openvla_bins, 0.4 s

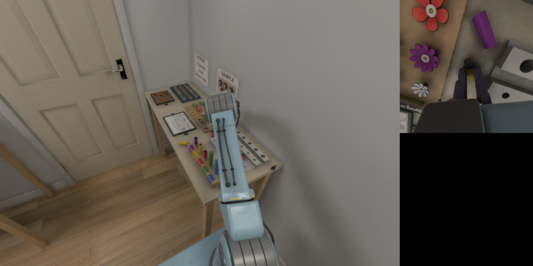R 155 -27 1041, 17 53 83, 85 35 -40, 13. Camera 664, 0 -75 -66

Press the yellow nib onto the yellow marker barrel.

117 122 114 126 128 129 27
